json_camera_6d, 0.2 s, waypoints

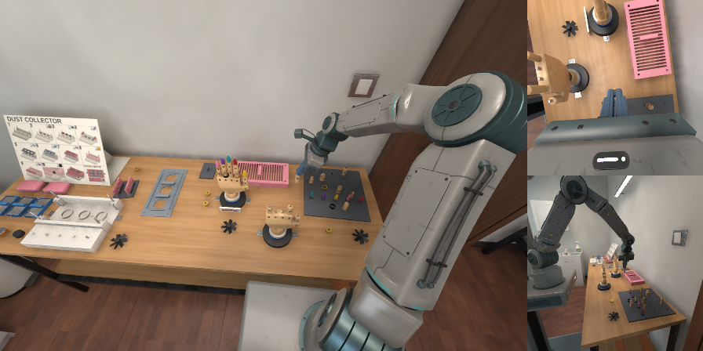R 134 -16 795, -37 57 74, 15 -75 65, 3. Base. Camera 785, 0 -66 -75
{"arm": {"position": [0.134, -0.016, 0.795], "rotation": [-0.917, -0.350, -0.191, 0.150, -0.746, 0.649], "gripper": 0.003}, "base": [0.000, 0.000, 0.000]}

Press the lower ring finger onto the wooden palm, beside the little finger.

{"arm": {"position": [0.110, 0.003, 0.753], "rotation": [-0.907, -0.394, -0.147, 0.214, -0.733, 0.646], "gripper": 0.000}, "base": [0.000, 0.000, 0.000]}
